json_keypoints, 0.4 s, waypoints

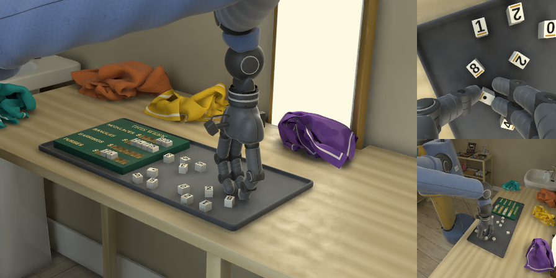R 483 -654 33, 0 0 -100, 70 71 0, 14, tips 0 -19 177, 15 17 178, -15 18 179. Base. Camera -769 -947 629, 90 26 -36, 29 -96 2
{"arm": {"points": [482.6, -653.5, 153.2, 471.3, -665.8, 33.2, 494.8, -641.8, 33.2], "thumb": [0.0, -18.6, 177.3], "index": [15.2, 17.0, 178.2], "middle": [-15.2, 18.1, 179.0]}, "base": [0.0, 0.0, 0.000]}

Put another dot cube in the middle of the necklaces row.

{"arm": {"points": [482.4, -653.6, 157.5, 475.8, -661.0, 37.5, 489.8, -646.8, 37.5], "thumb": [0.0, -14.4, 175.3], "index": [15.2, 14.4, 177.0], "middle": [-15.2, 13.1, 177.1]}}
